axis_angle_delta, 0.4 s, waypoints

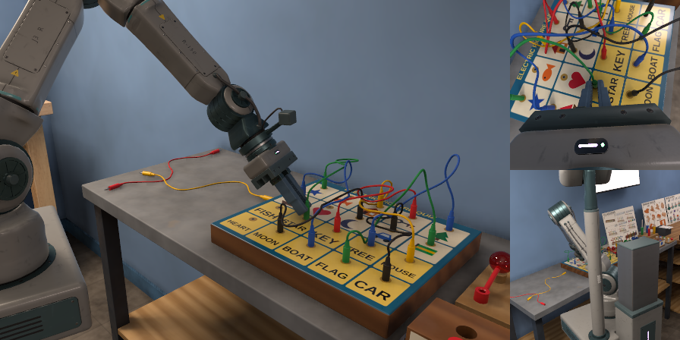R 550 -172 885, 36 -55 -75, -84 -55 0, 10. Base. Camera 96 -759 1222, 48 81 -34, 86 -51 0

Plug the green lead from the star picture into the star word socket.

position: 0.0 0.1 0.1; rotation: 0.57 0.81 -0.16 0.3; gripper: 2.0
base: 0.0 0.0 0.0
